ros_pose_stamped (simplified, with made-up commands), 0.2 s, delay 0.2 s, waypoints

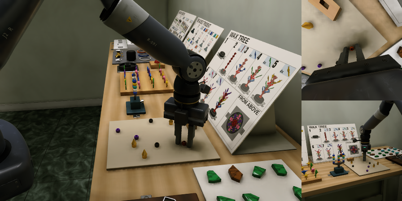R 534 -224 21, 0 0 -100, 39 -92 0, 24. Base. Camera 102 -608 420, 57 70 -43, 77 -63 -1
pose: {position: {x: 0.5339, y: -0.2243, z: 0.0213}, orientation: {x: -0.980, y: -0.200, z: 0.002, w: 0.000}}
gripper: {position: 0.0239}
base: {forward: 0.0000, left: 0.0000, turn_left: 0.000}

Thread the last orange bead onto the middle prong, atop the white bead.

pose: {position: {x: 0.5347, y: -0.2239, z: 0.0216}, orientation: {x: -0.980, y: -0.200, z: -0.002, w: 0.003}}
gripper: {position: 0.0000}
base: {forward: -0.0001, left: 0.0000, turn_left: 0.000}
